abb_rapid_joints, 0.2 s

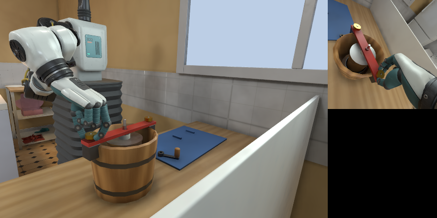R joints 40 21 83 42 -94 -34, 586 -307 199, 0 0 -100, 78 62 -1, 21, tips 14 28 125, 24 64 126, 6 64 126, -10 40 65, -21 39 59. Torso joints 421. Base. Camera 986 -513 366, -62 75 -23, 76 65 4
MoveAbsJ [40.4,20.6,82.5,42.1,-93.5,-34.0], vmax, fine, tool0;
g_MoveTo 21.3;
Set_thumb [13.9,27.7,124.6];
Set_index [23.9,63.9,125.9];
Set_middle [5.9,64.1,125.7];
Set_ring [-10.2,40.4,65.2];
Set_little [-21.2,39.1,59.3];
Set_torso [420.8];
Set_base [0.0,0.0,0.0];

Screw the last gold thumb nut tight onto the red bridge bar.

MoveAbsJ [35.5,15.7,90.5,22.9,-89.5,-9.8], vmax, fine, tool0;
g_MoveTo 5.3;
Set_thumb [17.0,45.1,119.6];
Set_index [23.0,56.1,123.0];
Set_middle [5.9,57.2,122.0];
Set_ring [-10.2,40.3,62.7];
Set_little [-20.7,39.1,56.4];
Set_base [-0.2,0.1,0.0];
